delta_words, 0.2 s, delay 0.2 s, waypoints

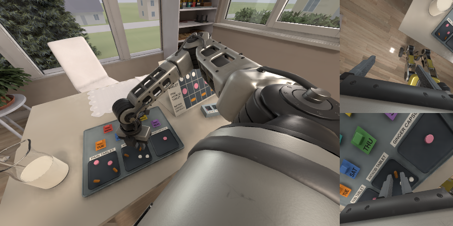R -129 444 236, 0 100 0, 98 -1 -20, 21. L -360 126 -210, 0 100 0, 67 0 74, 110. Base. Head -48 46. Camera 1233, 0 72 70, 100 0 0

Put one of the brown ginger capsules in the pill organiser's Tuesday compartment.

R left 1 down 14 away 1 close 3 B500500500
